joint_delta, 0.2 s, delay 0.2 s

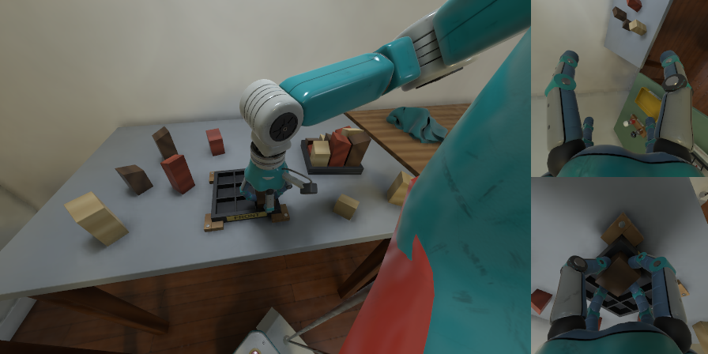R joints 32 52 -66 121 40 -85 19, 323 -253 39, 13 -9 -99, 59 81 1, 35, tips 0 -25 122, 25 0 122, 0 24 122, -25 0 122. L joints -13 42 62 139 -73 94 -132, 264 404 393, 65 -55 -52, -75 -55 -36, 126, tips 0 73 123, 73 0 123, 0 -73 123, -73 0 123. Torso joints 513. Base. Head -46 43. Camera 133 -59 352, 51 -53 -68, -72 -70 0

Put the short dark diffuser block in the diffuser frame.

R497506501500499505497485t500526486i463498474m503466478r535498478 L500501500501500500501500 B500500500
